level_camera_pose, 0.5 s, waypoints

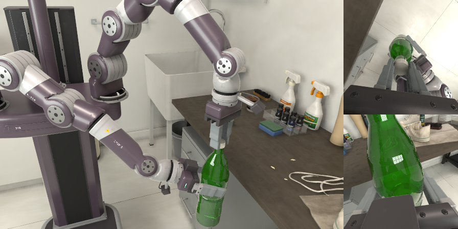R 148 534 603, 94 32 10, 10 0 -99, 82. L 144 389 603, 0 100 -1, -74 0 -67, 30. Camera 1368, 1 45 89, 100 -3 0
R537633401594532510510500401082 L536597401500600499426500433030

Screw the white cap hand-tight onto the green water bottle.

R537633401594532510510500401073 L536597401500600499426500433000
